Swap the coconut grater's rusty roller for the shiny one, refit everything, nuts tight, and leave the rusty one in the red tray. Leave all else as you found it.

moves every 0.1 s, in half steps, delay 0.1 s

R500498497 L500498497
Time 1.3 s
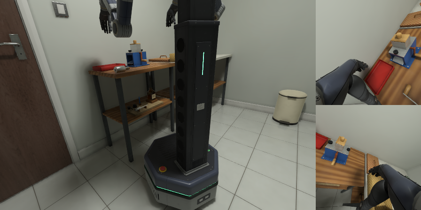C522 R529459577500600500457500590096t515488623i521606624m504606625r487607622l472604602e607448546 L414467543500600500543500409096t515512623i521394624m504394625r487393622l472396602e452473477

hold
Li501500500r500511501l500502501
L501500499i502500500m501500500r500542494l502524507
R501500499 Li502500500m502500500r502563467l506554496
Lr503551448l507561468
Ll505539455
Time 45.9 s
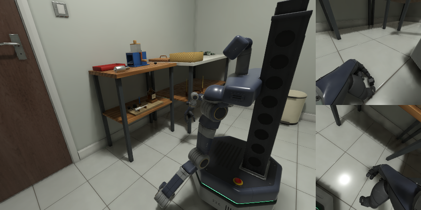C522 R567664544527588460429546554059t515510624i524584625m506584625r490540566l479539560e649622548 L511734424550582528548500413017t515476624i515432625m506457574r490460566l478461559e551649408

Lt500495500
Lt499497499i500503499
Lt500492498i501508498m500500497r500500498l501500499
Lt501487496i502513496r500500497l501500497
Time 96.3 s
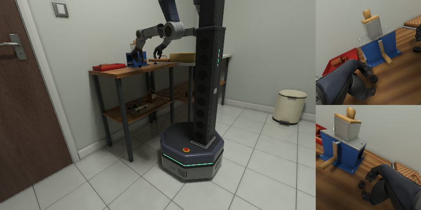C522 R497524613478596485426494567033t515524624i524572625m506572625r490540566l479539559e600479573 L462525559512596524576507436036t515479625i524428625m506427625r490460566l479461559e524481469

Ri500501500
Rt499495501l500500501
R497500497 L500502500
R479514502e478506507 L495514517
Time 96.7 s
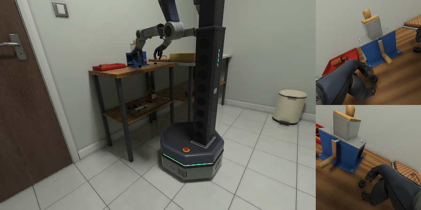C522 R497525613478596486427493568036t515522624i524572625m506573625r490540566l478539560e601479572 L461525559512596524576507436036t515479625i524428625m506427625r490460566l479461559e524481469

R465532506 L489530533
R470544503 L490540526
R487542499t500505500i500497500m500496500 L496540510t500494500i499504500m500504500
R499524499t500506500i500496500 L500524500t500493500m500505500
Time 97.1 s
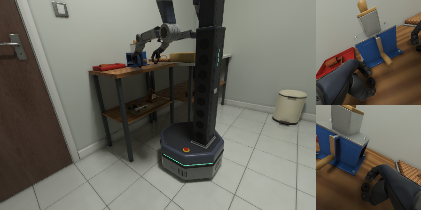C522 R491532614478596485426494567036t515522625i524572625m506573625r490540566l478539560e594480573 L460533564513596524576506435036t515479625i524428625m506428625r490460566l479461559e519482471

Rt500506500i500496500m500496500 L503506497i500504500m500505500
R503500497t500505500i500496500m500496500 Lt500494500i500504500m500505500
R501500499t500505500i500496500m500496500 Lt500495500i500504500m500505500
Rt500500499i500496500m501500500 Lt500500499i500504500m500500499
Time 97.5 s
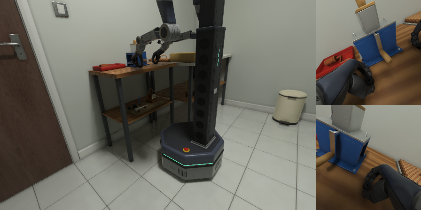C522 R492534614478596486426493567025t515528625i524567625m506568625r490540566l478539560e594481572 L460534564512596524576507436024t516472625i524433625m506433626r490460566l479461559e519482472

Rt500499500i500495500m500501500 Li500502500m500500499
Rt500505499i500499500m500498500r500500499l501500499 Lt500492498m500504499
Rt501512498i499498499m500495499r500500497l501500498 Lt501485497i499503499m500507498r500500497l500500498
R501480499t501510498i499499499m500496499l501500497 L500480500t501486497l501500497
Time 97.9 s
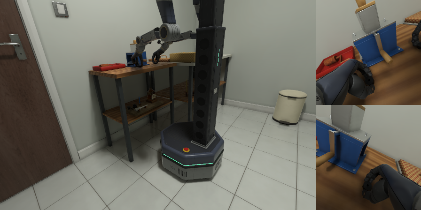C522 R491535614478596486427493567023t515528625i524565626m506568626r490540566l479539560e594481572 L460534564512596524576507436022t515472624i524435625m506434625r490460566l479461559e519482472

R499448499i499497499m500496498r500500497 L499446501t500489498i499504499r500500497
R496418499t500509498i500496499m500495498r500500497l501500497 L496416504r500500497l501499497
R494400497t500510497i500495499m500494498r500500497 L494400503t500489497i500505498r500500497
R493394499r500500497l500500498 L492394506m500507498r500500497l500500498
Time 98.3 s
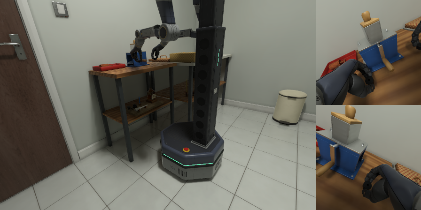C522 R491522614478596486427493568022t515530625i524566625m506568625r490540562l479539556e594480573 L459521565512596525576507436021t515471625i523434625m506434625r490460562l479460556e518483472

R487394499t501511497r500500497l500500498e487486559 L488394513t501487497r500500497l500500498
R467408500l500500498e475476586 L476406529t501486496i499505499m499508497l500500498
R441426503m500493498r500501497l500501498 L458426549t501485496m499509497r500499498l500499498
R415452504t501512497i499495499l500501498 L441454565i499506499r500499498l500499498e392488556
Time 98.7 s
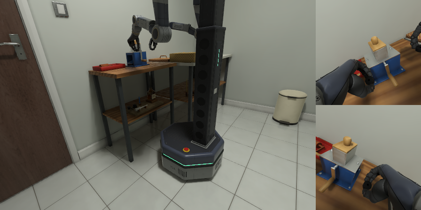C522 R485500615478596486427493568022t515530624i524565625m506568625r490540559l479539554e591478585 L455500570512596524576507435021t516470625i524435625m506434626r490460559l479460553e508484477

R398478502 L431480575
R401492499t501513496i499494498r499501499l500501499 L432496568r499499499l500499499
R418498498t501514496m499492497l500501499 L446498559501500501500
R448500498r500501499 L466498540
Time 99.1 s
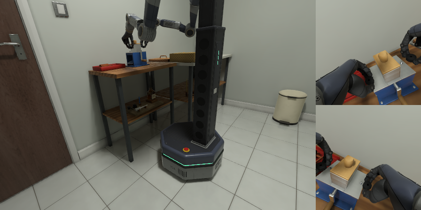C522 R464496616478596485426494567021t515530624i524565625m507567625r490541557l478541552e574469602 L440496586513596524576506435021t516470625i524435625m506434626r490459557l478459551e486479490

R480500498r500502499l500501499 L488498516r500498499
hold
hold
hold
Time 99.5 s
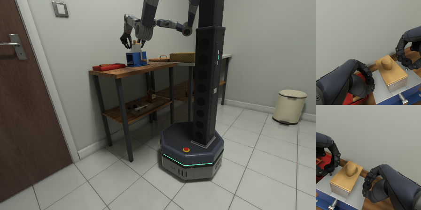C522 R459496616478596485427493568021t515530624i524565625m506567625r490543556l478542551e567467604 L437496590512596524576507435021t516470625i524435625m506434626r490457556l478459551e481477494

hold
hold
R501502499 L499502499
R501502499
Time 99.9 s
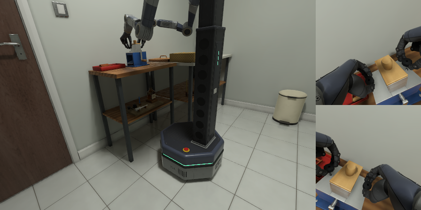C522 R459496616478596485427493567021t515530624i524565625m506567625r490543556l478542551e567467604 L437496590512596524576507435021t516470625i524435625m506434626r490457556l478459551e482477494

hold
hold
R503512497e503498503 L504512498
R505524494 L507524501
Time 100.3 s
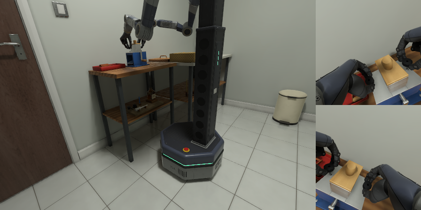C522 R459497616478596486426493567021t515530624i524565625m506567625r490543556l478542551e567467604 L437496590512596524576507435021t516470625i524435625m506434626r490457556l478459551e481477494

R506526497 L506526500
R503520497t500510497i499495499m500494498 L504520498t501489497i499504499m500507497
R503512497t500503499i500498499m500498499 L503514497t500496499i500501500m500502499
R501506499t500499500i500501500m500501500 L501506499t500501500i500499500m500499500
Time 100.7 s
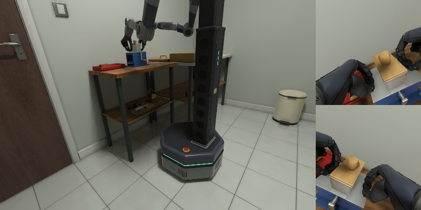C522 R460502615478596485426493567021t515530624i524565625m506567625r490543556l478542551e569468603 L437502590512596524576507435021t516470625i524435625m506434625r490457556l478459551e483478492

R501502499499502499500t500498500i500502500m500502500 L501502499500502500500t500502500i500498500m500498500
Rt500497500i500503500m500503500 Lt500503500i500497500m500497500
R499500504t500496500i500504500m500504500 L497500500t500504500i500496500m500496500
R497496506501498501500t500494500i500505500m500505500r500498504l500498504 L496498502t500507500i500495500m500495500r500502504l500501501
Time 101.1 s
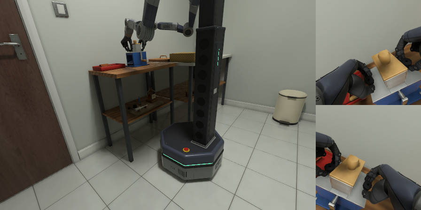C522 R460503616478596485427494568027t515527624i524568625m506570625r490543556l478542551e569468603 L437502590512596524575507435027t516473625i524432625m506431625r490457556l478459551e483478492

Rm500502500r500499504l500499503 L497496500t500505500m500497500r500501503l501502505
Rt500496500r500498507l501498506 Lm500499500r500502507l500501504
R501498499t500499500l501500503 Ll500501503
Rr500500504l500500503 Lr500500504l500500502
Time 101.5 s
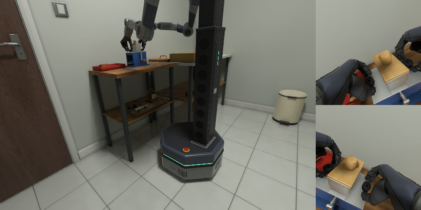C522 R459502616478596485427493567036t515521624i524572625m506573625r490541562l478540556e569468603 L437502590512596524575507435036t515479625i524428625m506427625r490459561l478460555e483478493

Rr500500502l500500502 Lr500500502
Rr500500502 Lr500500502l501500502
R501496499 L501498499
R501496496r500500501l500500501 L503496497r500500502l500500502
Ll500500502
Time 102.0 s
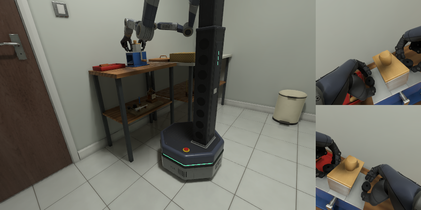C522 R459502617478596485427493567036t515521624i524572625m506573625r490541565l478540558e568468603 L437502590512596524575507435036t515479625i524428625m506427625r490459565l479461558e483478493

hold
R501498499l501499501
hold
R490498499 L490498499
R469498499 L469498499
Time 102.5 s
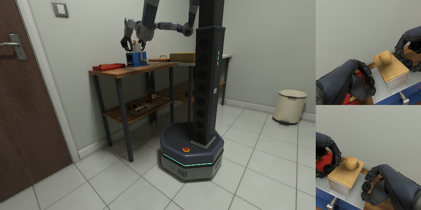C522 R459502616478596485427493567036t515521624i524572625m506573625r490541566l479539560e568468603 L437502590512596524575507435036t515479625i524428625m506427625r490459566l478461559e483478493

R458498505 L456498503
R458498516 L458500516500498500500t499497499
R473500529t500506499 L469500528t499492499
R492500541t498507499 L490498540t502489499
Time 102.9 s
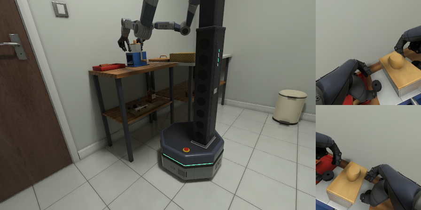C522 R452501617478596485426494567041t517516625i524572625m506573625r490541566l479539560e561464605 L429502591512596524576506435044t513487625i524428625m506427625r490459566l478461559e478475495

R515500543t497507499 L516498539t504489499
R538502532500500500500t495505499e529502507 L537498528t505493499
R547500508t493501500e535510500 L549498509t506498500
R546500485t494496501e534518490 L550500487t506504501
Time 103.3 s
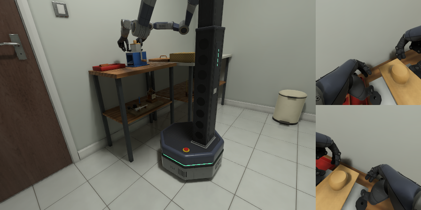C522 R452502624478596485427493568030t519527623i524572625m506573625r490541566l479539560e562463607 L429502598512596524576507435028t512471623i524428625m506427625r490459566l478461559e476473499

R533502467t496493501e522518485 L535502467t504508502
R509500457t499493501e507512487 L512504457t500510502
R487500458t501493501e487502493 L488504459t497510502
R467500467t504494501 L468502470t495508501
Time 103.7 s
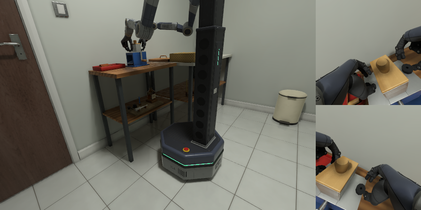C522 R459502620477596485427493568033t509525623i524572625m506573625r490541566l479539560e568467605 L437501594512596524576507435031t521474624i524428625m506427625r490459566l478461559e481477495

R458500489t508498501 L458502489t493505500
R459500512t509503501 L457502509t492499500
R472500531t507507500 L469500528t494493499
R491500543t503510500 L490498540t498489499
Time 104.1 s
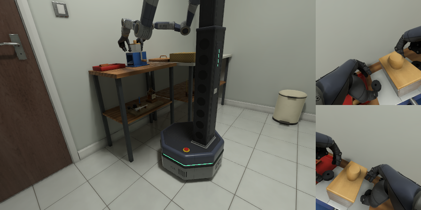C522 R452502617478596485426494567045t515513625i524572625m506573625r490541566l479539560e561464606 L429502591512596524576506435047t515490625i524428625m506427625r490459566l478461559e479475495

R513498542t499510499 L516498539t502488499
R535498532t495508499 L537498528t505490500
R547500511t492503499 L547496511t507495500
R548502487t492498500e535516491 L552498488t508502501
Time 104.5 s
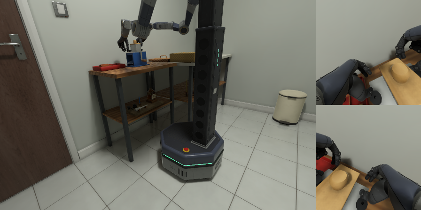C522 R452502624478596485426494567031t522527624i524572625m506573625r490541566l479539560e562463607 L429502598512596524576507435030t508473623i524428625m506427625r490459566l478461559e477473499

R534502469t493493501e524514489 L540502469t507509502
R514502456t496489502e507512487 L516506455t503513503
R488500457t499488502e487504493 L490506458t498514503
R467502465t503489502e469492501 L468504470t495512502
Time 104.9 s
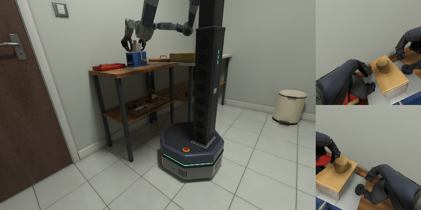C522 R459502621477596485427493568029t510528623i524572625m506573625r490541566l479539560e568467605 L437501594512596524576507435029t521472623i524428625m506427625r490459566l478461559e482477495

R457502485t507494501 L457502488t493507500
R457502512t509501501 L457502509t492501499
R472500531t507506500 L470500530t493495499
R492498541t504509500 L492498541t497490499
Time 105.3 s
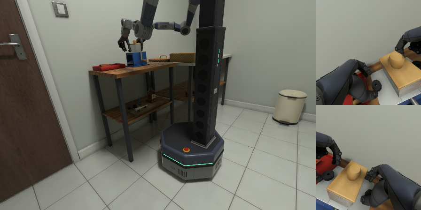C522 R452502617478596485426494567046t514511625i524572625m506573625r490541566l479539560e561464605 L429502591512596524576506435047t515490625i524428625m506427625r490459566l478461559e479475495

R515498543t500510499 L516498539t502488500
R535498535t495509499 L537498528t506489500e498496509
R547500514t492504499 L549498512t509493500
R548502487t490498500 L552498491t511501501
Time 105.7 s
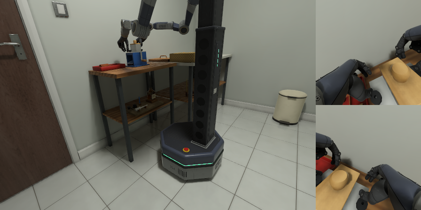C522 R452502624478596485426494567032t523526624i524572625m506573625r490541566l479539560e562463607 L429502598512596524576507435032t506474623i524428625m506427625r490459566l478461559e476473499

R535502467t491493501 L543502471t509509502
R515502454t495489502e509512490 L519506455t504513503
R490502455t498489502e489500498 L491504457t499513502
R466502466t503490502 L468502470t497509501
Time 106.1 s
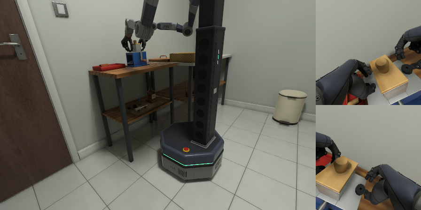C522 R459502621477596485427493568030t509528623i524572625m506573625r490541566l479539560e568467604 L437502594512596524576507435031t521474624i524428625m506427625r490459566l478461559e481477495

R456502486t507495501 L457502491t496505500
R458500513t509501500 L458502513t494500500
R473500532t507505500 L469500531t494494500
R492500544t503508499 L491498543t497489500
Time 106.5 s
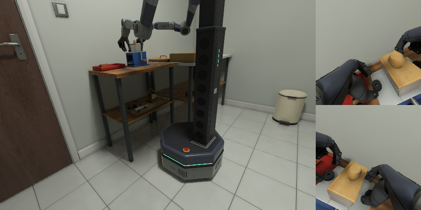C522 R452502617478596485426494567046t514512625i524572625m506573625r490541566l479539560e561464605 L429502591512596524576506435048t517491625i524428625m506427625r490459566l478461559e479475495

R515498543t499510499 L516498542t502488499
R537498534t495509499 L538498530t505490499
R549500512t492504500 L550496511t507494500
R549502488t491498501e536516493 L553498489t508501501
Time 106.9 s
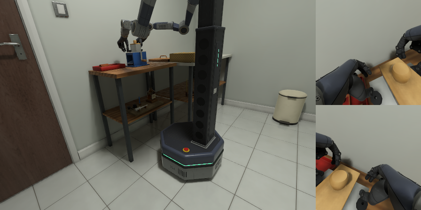C522 R452502624478596485426494567032t522526623i524572625m506573625r490541566l479539560e562463607 L428502598512596524576507435031t509474623i524428625m506427625r490459566l478461559e476473499

R537502466t492493501 L545502468t506509502
R520502448t495490502 L526504451t502513502
R505500450t499490501 L508504453t498514502
Rt502493501 Lt497510501
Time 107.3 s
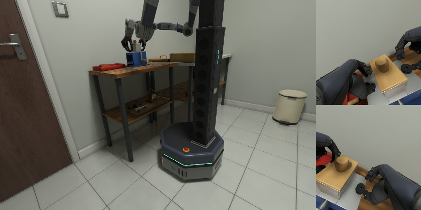C522 R460502620477596485427493568032t510525624i524572625m506573625r490541566l479539560e569467604 L437502594512596524576507435030t520473624i524428625m506427625r490459566l478461559e482477494

Rt503498500 Lt497502500
Rt503501500 L500500503
Rt503502500 Lt498497500
R504498498
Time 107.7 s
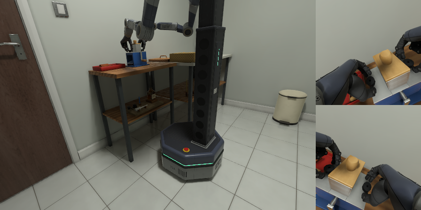C522 R459503616478596485426494567038t513520624i524572625m506573625r490541566l479539560e568468603 L436503590512596524576507435038t516481624i524428625m506427625r490459566l478461559e483478493

L504498496
R503498494 L504498496
R503498497
hold
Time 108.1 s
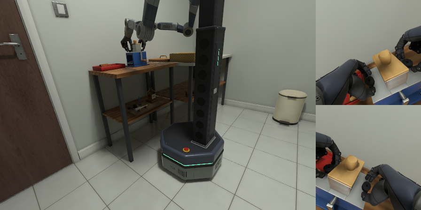C522 R459502616478596485426494567036t515521624i524572625m506573625r490541566l479539560e569468603 L437502590512596524576507435036t515479624i524428625m506427625r490459566l478461559e483478493

hold
hold
R480498498 L477498492
R460498499 L456498489
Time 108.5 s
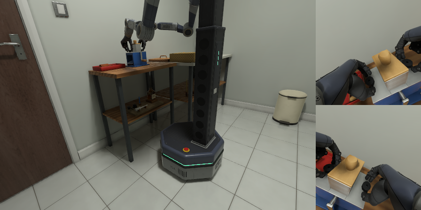C522 R459502616478596485426494567036t515521624i524572625m506573625r490541566l479539560e569468603 L437502590512596524576507435036t515479624i524428625m506427625r490459566l478461559e483478493

R457500509 L454500506
R463500523 L467500530
R483500536t500507499 L488498543
R505500542t498508499 L507498542t503496500
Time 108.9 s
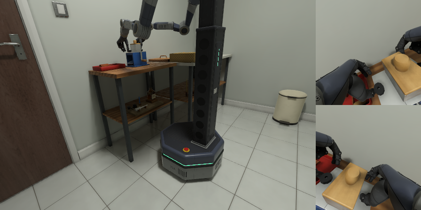C522 R450502618478596485426494567041t518517625i524572625m506573625r490541566l479539560e561464605 L427502593512596524576507435039t512482625i524428625m506427625r490459566l478461559e478475496

R527500538t495507499e520496510 L530498533t505496500
R543500524t492503500 L546498521t507498500
R548502498t492498500 L552500499t507503500
R546502477t494494501 L549502477t506508501
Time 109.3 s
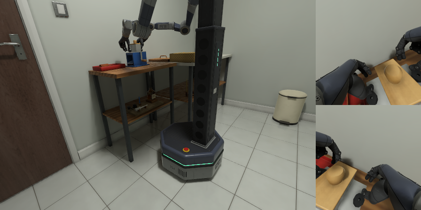C522 R455502625478596485427494568029t515529623i524572625m506573625r490541566l479539560e564464607 L432502599512596524576507435027t515470623i524428625m506427625r490459566l478461559e477474499

R538500467t498492501 L540502466t502510501
R527498468t500494501 L527500468t498506501
R504500471t502497500 L504502471t497502501
R486500477t503499500 L488502475t497500500
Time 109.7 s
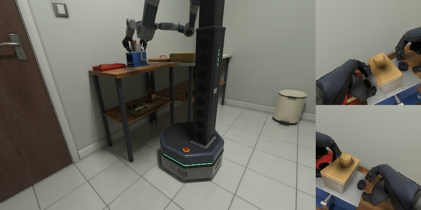C522 R462502618478596485426493567036t512522624i524572625m506573625r490541566l479539560e571468603 L439502593512596524576507435037t518480624i524428625m506427625r490459566l478461559e483477495

R487500488 L487500485t498499500
R496500496
hold
hold
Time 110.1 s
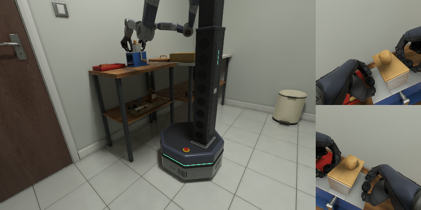C522 R459503616478596485426494567037t514521624i524572625m506573625r490541566l479539560e569468602 L437503590512596524576507435036t515479624i524428625m506427625r490459566l478461559e484478493

R478498491
R454498488e457478517
R449498505
R460498529
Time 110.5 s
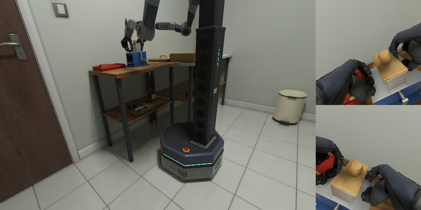C522 R453503615478596485426494567037t515521624i524572625m506573625r490541566l479539560e564466604 L437502590512596524576507435036t515479624i524428625m506427625r490459566l478461559e484478493

R482498546t500501500
R506498549
R533500533
R549498509
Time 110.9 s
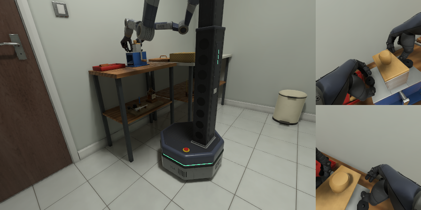C522 R450502624478596485426494567035t517523624i524572625m506573625r490541566l479539560e559462607 L437503590512596524576507435036t515479624i524428625m506427625r490459566l478461559e484478493

R548500487t498498500
R540502471t497494501e533518487
R534500466t499493501e529516486
R528500466t501492501e523516483
